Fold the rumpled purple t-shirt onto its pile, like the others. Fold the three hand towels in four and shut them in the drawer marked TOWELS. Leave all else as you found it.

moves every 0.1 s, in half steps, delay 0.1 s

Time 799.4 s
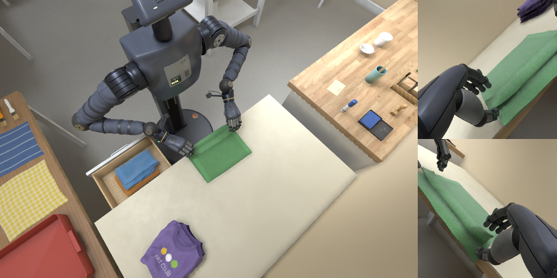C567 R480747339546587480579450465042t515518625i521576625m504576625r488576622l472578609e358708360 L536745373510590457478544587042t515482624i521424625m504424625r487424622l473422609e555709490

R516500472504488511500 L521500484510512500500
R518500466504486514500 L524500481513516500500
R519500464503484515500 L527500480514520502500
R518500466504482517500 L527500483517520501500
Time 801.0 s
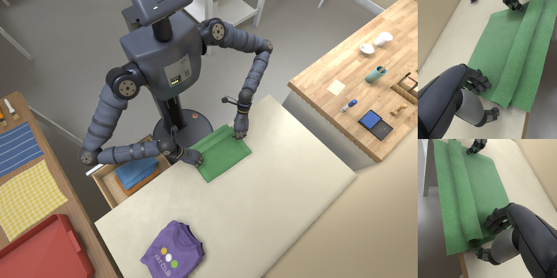C567 R485751328499600500600501491042t515518625i521576625m504576625r488576622l472578609e382698315 L544750368500600502512498599042t515481624i521424625m504424625r487424622l473422609e579695465

R500500500
hold
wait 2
R496500505501500498500 L496500507
R491500511 L493500512
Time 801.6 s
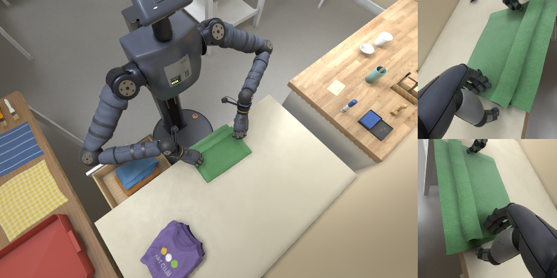C567 R485751328498600500600502491042t515518625i521576625m504576625r488576622l472578609e383699315 L544750368500600502512498599042t515481624i521424625m504424625r487424622l473422609e579695465

R487500515500500497500 L487500515
R485498518e485488503 L485500518498500499500
R483498520500500497500 L483500520
R483500520501500496500 L483500520499500502500
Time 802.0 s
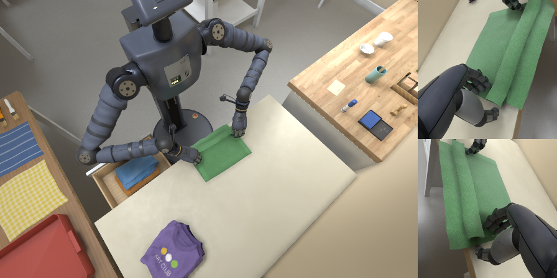C567 R483751331500600500600500491043t515518625i521576625m504576625r488576622l472578609e380697316 L542750371501600501512499599042t515481624i521424625m504424625r487424622l473422609e578695468

R483502520499500494500 L485500521497498500500
R485500518499500492500 L485498521494498501500
R482500519499500486500 L485498521492500501500
R481500520498500480500 L485498521489500501500
